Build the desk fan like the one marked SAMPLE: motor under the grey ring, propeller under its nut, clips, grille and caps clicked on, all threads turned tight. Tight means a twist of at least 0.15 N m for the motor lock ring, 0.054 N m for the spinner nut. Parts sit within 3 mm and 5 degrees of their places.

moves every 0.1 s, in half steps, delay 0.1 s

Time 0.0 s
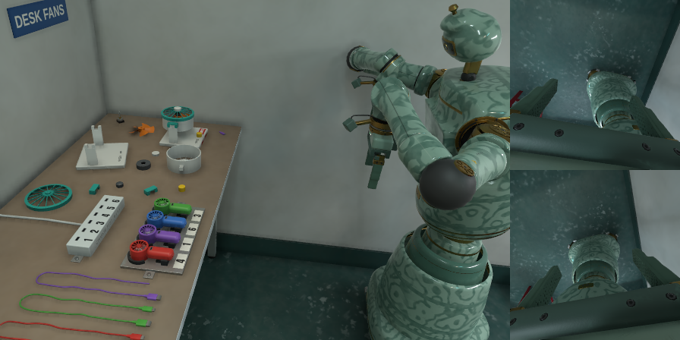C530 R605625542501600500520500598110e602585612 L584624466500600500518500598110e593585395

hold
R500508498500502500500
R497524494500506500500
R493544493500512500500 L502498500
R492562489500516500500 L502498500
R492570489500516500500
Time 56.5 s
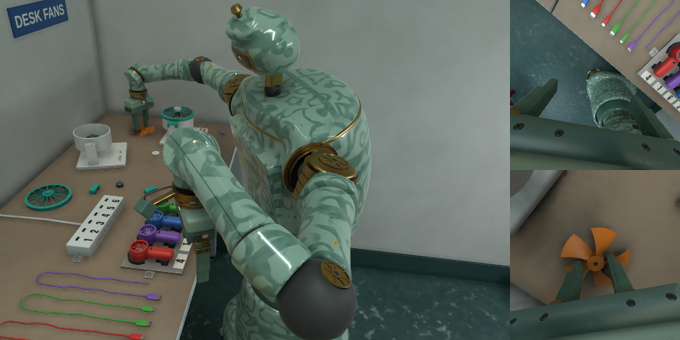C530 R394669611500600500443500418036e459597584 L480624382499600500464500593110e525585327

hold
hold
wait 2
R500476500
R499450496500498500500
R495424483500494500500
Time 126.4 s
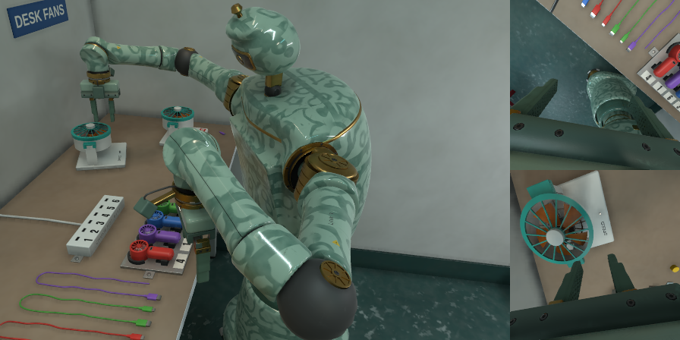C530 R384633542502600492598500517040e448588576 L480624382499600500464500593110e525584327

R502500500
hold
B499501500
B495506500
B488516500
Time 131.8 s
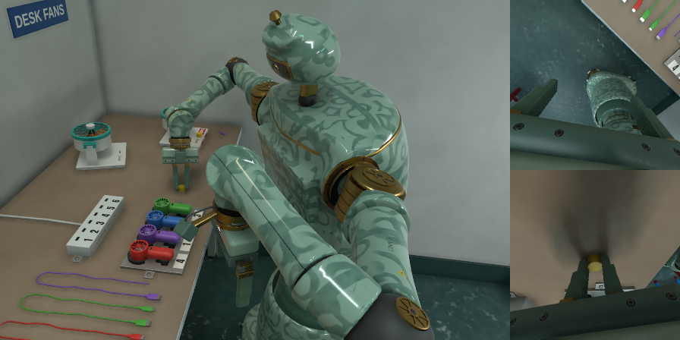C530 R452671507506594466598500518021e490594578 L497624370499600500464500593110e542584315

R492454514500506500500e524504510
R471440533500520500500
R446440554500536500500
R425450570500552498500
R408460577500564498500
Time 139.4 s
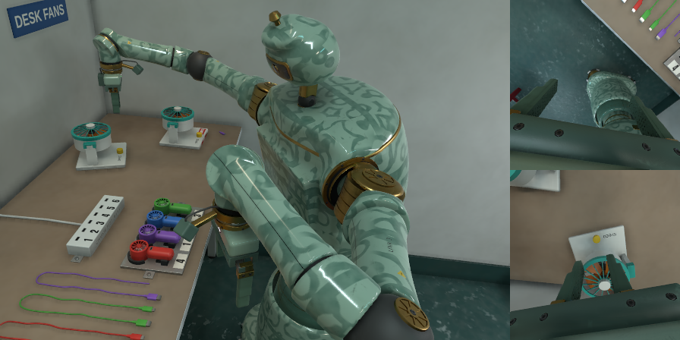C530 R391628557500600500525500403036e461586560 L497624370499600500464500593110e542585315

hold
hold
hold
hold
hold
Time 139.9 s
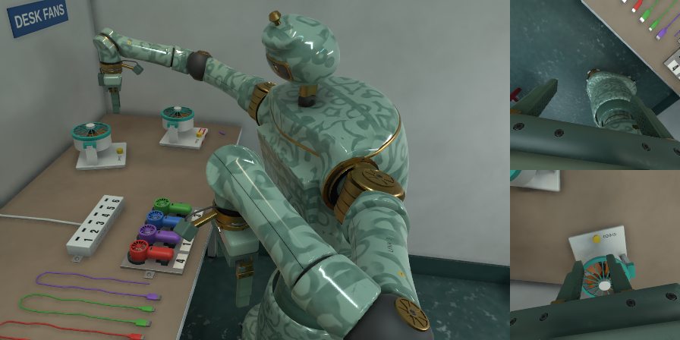C530 R391628557500600500525500403036e461586560 L497624370499600500464500593110e542585315

done
